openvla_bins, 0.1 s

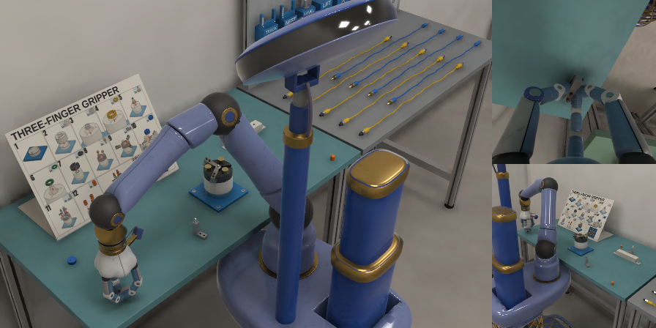R -290 298 1488, -1 79 61, 55 51 -66, 6, tips 0 -14 146, 6 7 143, -4 8 143. Base. Camera 1170, 1 -80 -61

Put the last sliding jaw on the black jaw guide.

135 115 133 128 146 142 34 128 128 129 128 128 128 128 128 128 128 128 128
